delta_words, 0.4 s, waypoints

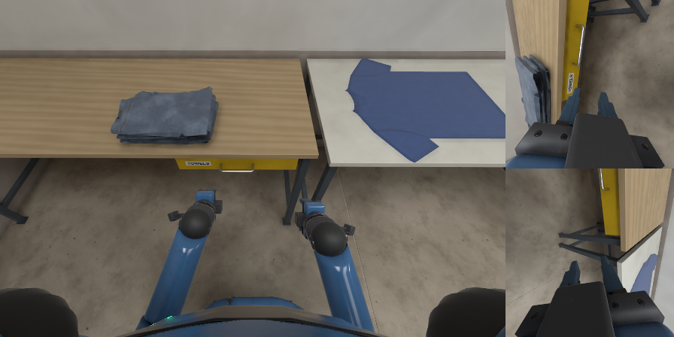R 163 669 315, -1 75 67, 0 -67 75, 41. L -137 695 369, 0 71 70, 0 70 -71, 36. Base. Head 0 55. Camera 1545, 0 82 57, 100 0 0

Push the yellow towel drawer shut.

R right 0 L left 9 up 6 near 15 tipaway 0 B500500500 E501500
